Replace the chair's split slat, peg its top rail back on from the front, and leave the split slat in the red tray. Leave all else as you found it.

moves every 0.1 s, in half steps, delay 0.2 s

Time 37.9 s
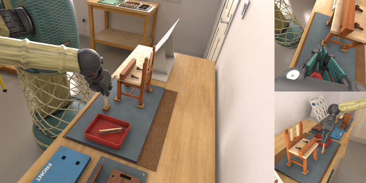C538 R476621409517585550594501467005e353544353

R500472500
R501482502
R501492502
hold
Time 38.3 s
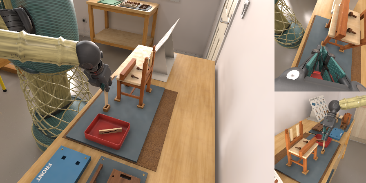C538 R476615408517585550594501467005e352542354

hold
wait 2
R502490501
R502478501
R502462501e497492503
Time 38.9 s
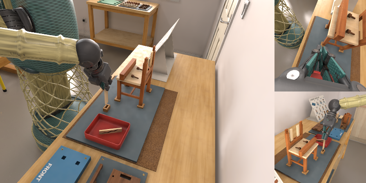C538 R476614409517585550594501467005e352542354

R502446501
R504428499
R506416500
R509408502
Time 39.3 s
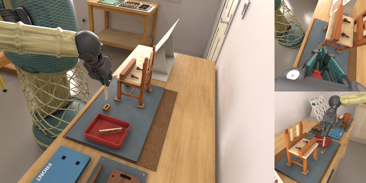C538 R477605408517585550594501467005e351538355

R512410505e507470513
R520422513e518474512
R527436522
R537450530
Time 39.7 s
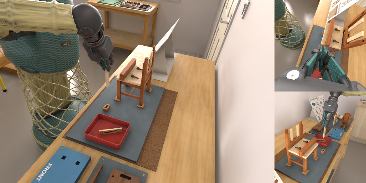C538 R479585409517585550594501467005e352531358

R544464540
R556478549
R565490559500500500500
R571496566e581482524
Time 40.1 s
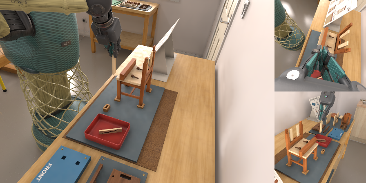C538 R487575416517585550594501467005e363524362

R572500568e581486526
R567500559e574486528
R559502551e567490526
R557504535500500500500e559498521
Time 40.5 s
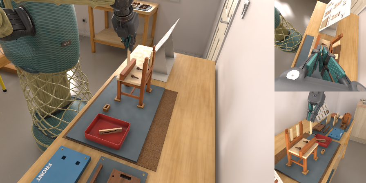C538 R503575430516585550595502468005e380520368

R555510519e555504519
R552512503e545510513
R545512492
R533510491
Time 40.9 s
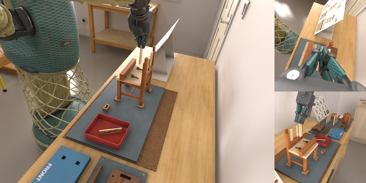C538 R515576436515585550595502468005e393521373

R523508494
R512504497
hold
hold
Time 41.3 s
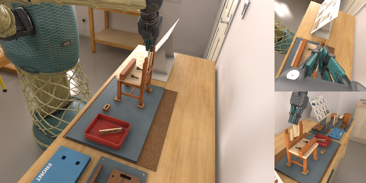C538 R522578434515585550595502468005e397522374

hold
hold
R500504500
R499510498
R501514498
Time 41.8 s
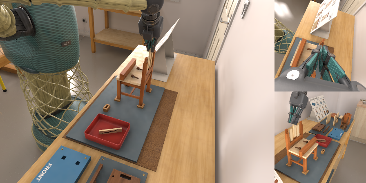C538 R522578434516585550595501467005e397522374

R501512498502500499500
R500510500
R498508501
R500510500
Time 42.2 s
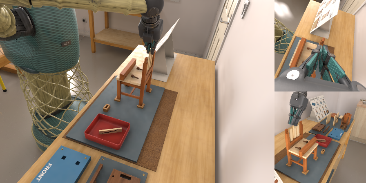C538 R522581433516585550595502467005e397524373

R501514502
R501516502
R500512500
R500506500
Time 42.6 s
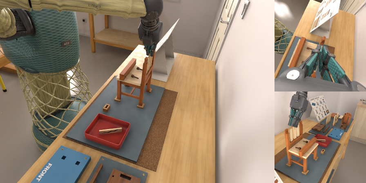C538 R522584433516585550595502468005e397525372

hold
hold
hold
R501500502500500500518
hold
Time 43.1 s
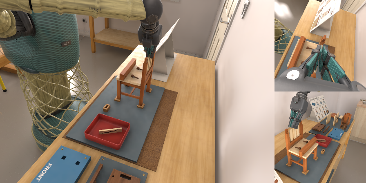C538 R522585433516585551595502467005e397525372

hold
hold
hold
hold
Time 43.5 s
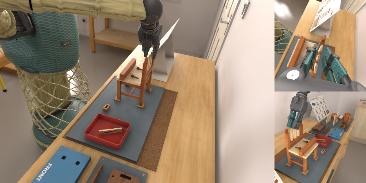C538 R522585433516585551595502467024e398525372

R498488501
R498476501
R501462502
R501454502498500501500e496486507
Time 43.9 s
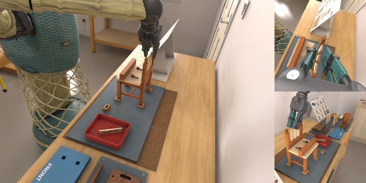C538 R522584433516585551595502467024e397524372

R494462502494500502500
R486476504490500503505
R477488508486500504500
R470500512481500507500
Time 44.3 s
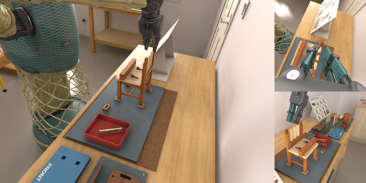C538 R521576434516586548595501467024e396520375

R460508513473500509500
R453510517468500511505
R447514518464500512500
R448520516464500512500
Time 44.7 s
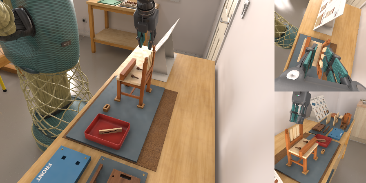C538 R514576436511594534594501467032e393509381

R454528512468500511500e499452542
R462536512473500509500e505466536
R470554510479500508500e513478527
R475566509483500507500e520490522
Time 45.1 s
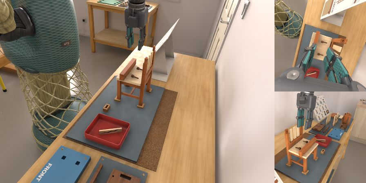C538 R503581439504599510594500467034e392498390

R487570506491500504500
R496564501
R500546500
R498526501
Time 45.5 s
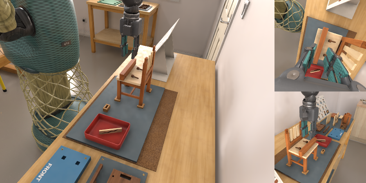C538 R499595440500600500594500467034e396498393

R499512502
hold
hold
hold
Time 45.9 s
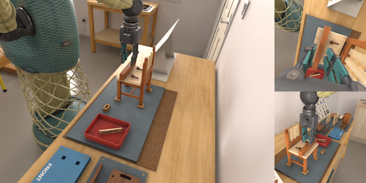C538 R499600440500600500594500467034e398499393

hold
R499510498
R499522498499502502500
R500530500e515512496
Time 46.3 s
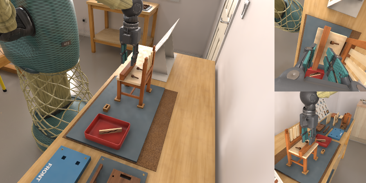C538 R499601440500600500594500467034e398499392

R500534500
R500532500
R500524500
hold
